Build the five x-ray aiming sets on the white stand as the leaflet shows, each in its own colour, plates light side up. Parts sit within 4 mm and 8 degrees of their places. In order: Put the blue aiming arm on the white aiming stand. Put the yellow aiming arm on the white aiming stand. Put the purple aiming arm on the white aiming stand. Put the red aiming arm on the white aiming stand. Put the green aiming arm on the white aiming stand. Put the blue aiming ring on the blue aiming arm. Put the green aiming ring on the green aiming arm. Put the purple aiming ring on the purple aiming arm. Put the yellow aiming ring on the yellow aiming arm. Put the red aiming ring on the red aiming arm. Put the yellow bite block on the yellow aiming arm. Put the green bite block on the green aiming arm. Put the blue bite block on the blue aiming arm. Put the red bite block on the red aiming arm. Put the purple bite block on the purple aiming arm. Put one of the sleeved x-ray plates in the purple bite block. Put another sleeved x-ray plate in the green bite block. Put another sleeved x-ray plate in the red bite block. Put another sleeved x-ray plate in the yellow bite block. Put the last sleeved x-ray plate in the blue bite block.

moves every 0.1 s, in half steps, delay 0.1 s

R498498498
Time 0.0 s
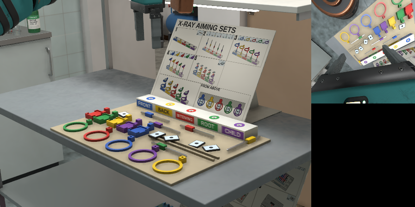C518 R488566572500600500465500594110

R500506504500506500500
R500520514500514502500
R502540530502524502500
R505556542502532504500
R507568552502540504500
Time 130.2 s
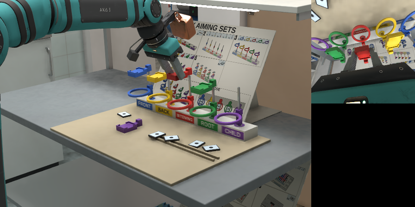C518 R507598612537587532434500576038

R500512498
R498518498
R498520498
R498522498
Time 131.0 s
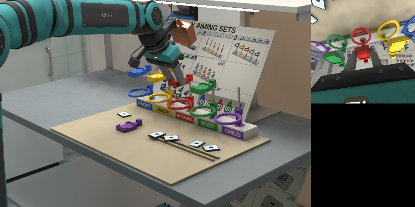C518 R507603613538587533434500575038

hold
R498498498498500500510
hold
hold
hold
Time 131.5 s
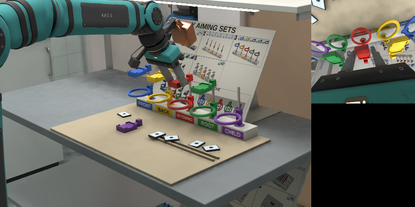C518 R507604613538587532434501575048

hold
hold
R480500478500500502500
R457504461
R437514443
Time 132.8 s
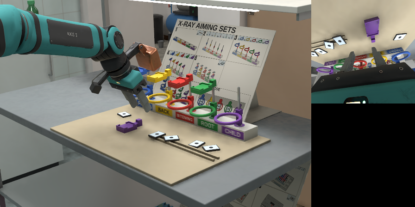C518 R477621604536588531435501576051

R432544511
R456526507
hold
hold
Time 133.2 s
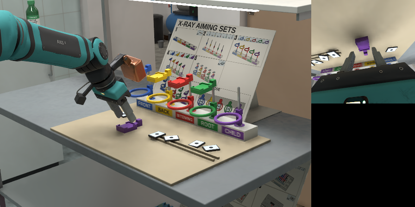C518 R468627605536588531434500576051

hold
hold
R500512498
R498528498
R498540498
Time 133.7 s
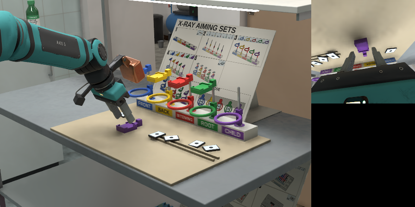C518 R468628606536588531434500575051

R498540498
R498526498
hold
hold
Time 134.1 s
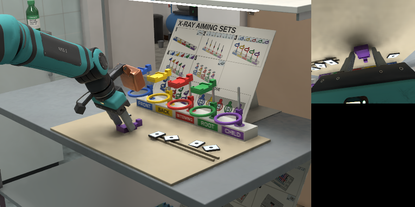C518 R468634606535588531434500575051

R500498496500500500479
hold
hold
hold
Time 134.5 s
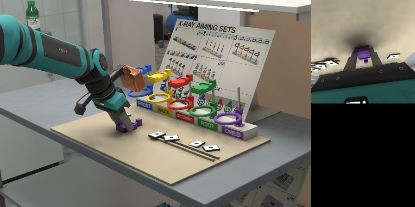C518 R468634605535588531434500575038

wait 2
R498484498500500500490
R502468496
R518444482
R537426463
R561412445
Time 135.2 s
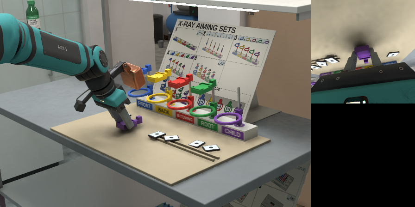C518 R470628604535588531434500575038

R577404431
R587402425500502498500
R593404422
R599410422
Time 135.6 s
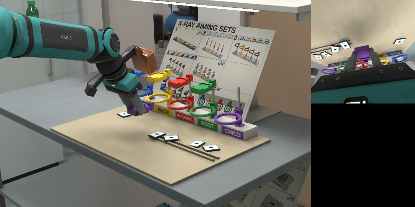C518 R483613593535588531435500576038

R607416426
R617426432502500496500
R625436440
R635452448
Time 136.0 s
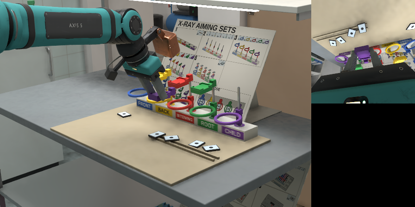C518 R500601582536588532434500576038

R641466458
R646482470
R642492480502500496500
R624500486
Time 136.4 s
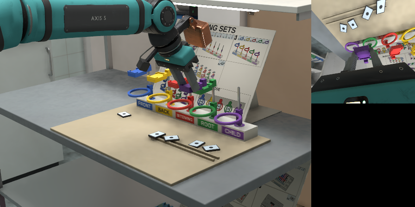C518 R520597576536588532434500575038

R598504492
R562504495
hold
hold
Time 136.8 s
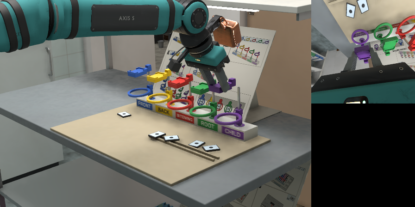C518 R535598575537587533434500575038

hold
hold
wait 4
R504500506
R510500510
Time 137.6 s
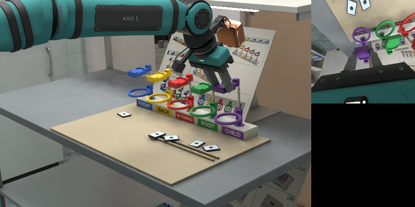C518 R536598575538587533434500575038

R512502512
R510502508
R504502504
R502506502
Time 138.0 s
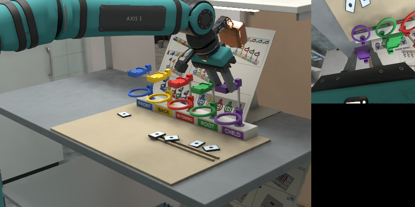C518 R538599577538587533434500575038

R500512500
R500518500
R500520498
R498522498
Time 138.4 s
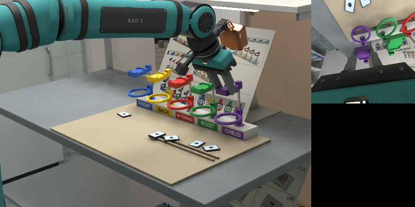C518 R538602577538587533434500575038

R498516498
hold
hold
hold
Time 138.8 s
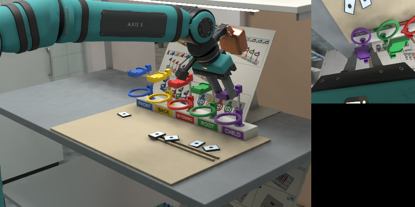C518 R538603577538586533434500575038

R500500498500500502510
hold
hold
hold
R498496498
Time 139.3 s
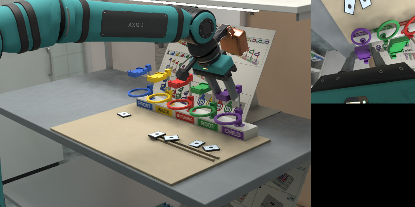C518 R538604577537587533434500576048

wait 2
R478498480500504496500
R455500463502510494500
R435510445504520490500
R431524441508526486497
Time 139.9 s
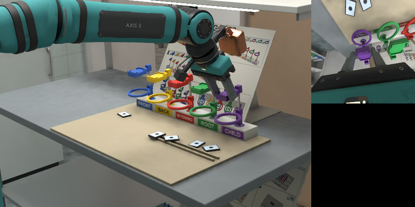C518 R533604573541586532438501578048

R445542449510534480500
R463556461512538476500
R482564470512542474500
R494570478512542474497
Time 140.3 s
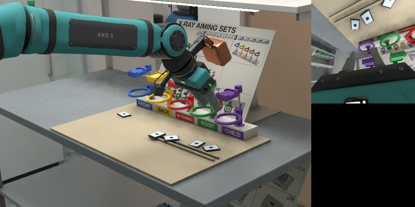C518 R526612566556578527455502589045

R502568482512540474500
R506564486514534474500
R506554488512528478500
R506542492510522484500
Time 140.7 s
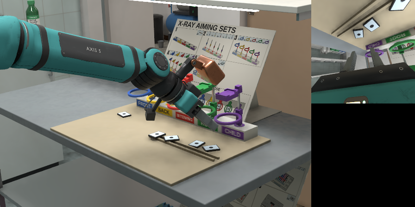C518 R527623564571568519474501596042

R504526496506514490500
hold
hold
hold
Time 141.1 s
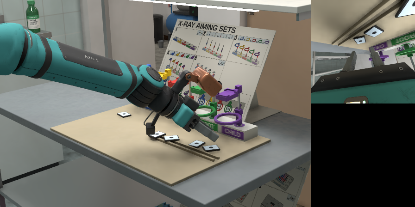C518 R528626563575564516479500598042

hold
R498514498
R498528498
R498540498
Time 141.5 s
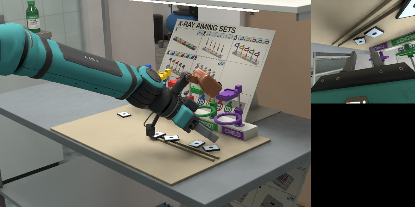C518 R527629563575564516479500598042

R498538498
R498526498
hold
hold
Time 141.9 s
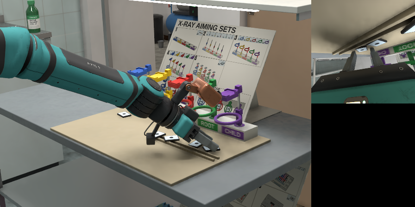C518 R527633563575564516479500598042

R498498498500500500480
hold
hold
hold
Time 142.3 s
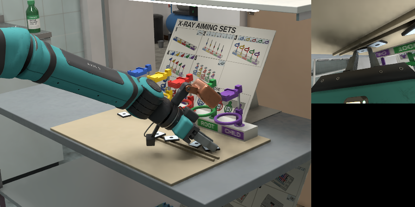C518 R527633563575564516479500598030

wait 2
R500484498
R498464498
R494426496500490498500
R488390496498480498500
R488362498498468496500
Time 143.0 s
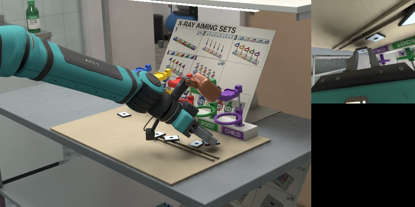C518 R527622563574564519474501597030

R492350504498462496500
R506354520496456494500
R523368536496454492500
R545404557494454492500
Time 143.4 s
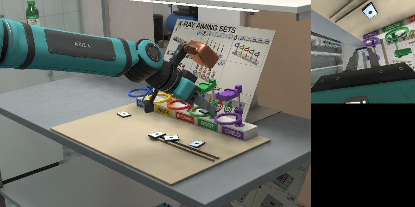C518 R528600566569563534453504588030

R561440569494458494500
R565480569494464494500
R557504559496472496500
R537512537498482496500
